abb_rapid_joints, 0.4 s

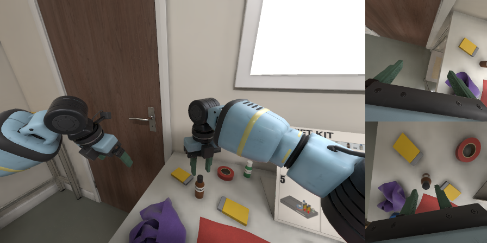R joints 135 -10 -86 50 97 -99 24, 573 82 123, 0 0 -100, 59 -81 0, 42. L joints 105 71 -44 121 81 -101 45, 493 370 150, 42 1 -91, 1 -100 0, 110. Torso joints 299. Base. Head 19 20. Camera 235 31 421, 89 31 -34, 33 -95 0
T_ROB_R: MoveAbsJ [135.3,-9.6,-85.8,49.8,97.1,-99.0,24.5], vmax, fine, tool0;
T_ROB_R: g_MoveTo 41.9;
T_ROB_L: MoveAbsJ [105.3,70.8,-43.9,121.5,80.5,-100.5,44.8], vmax, fine, tool0;
T_ROB_L: g_MoveTo 110.0;
Set_torso [299.3];
Set_base [0.0,0.0,0.0];
Set_head [19.1,20.1];

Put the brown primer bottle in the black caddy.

T_ROB_R: MoveAbsJ [131.7,-8.6,-86.8,52.7,94.8,-96.3,25.8], vmax, fine, tool0;
Set_base [-0.1,0.0,0.0];
